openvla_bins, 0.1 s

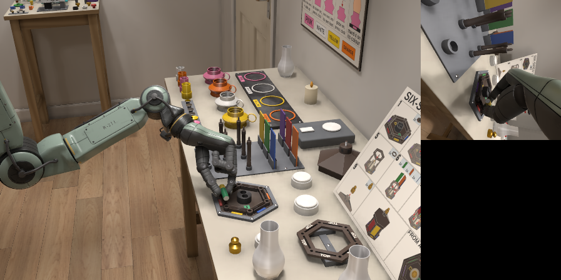R 30 112 1194, 18 94 -27, 98 -16 10, 1, tips 20 42 148, 22 69 150, 8 54 76, -13 51 67. Base. Camera 1556, -3 -88 -47

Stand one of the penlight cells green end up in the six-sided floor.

128 131 130 128 128 128 0 128 128 128 128 128 128 128 128 128 128 128 128 128 128 128
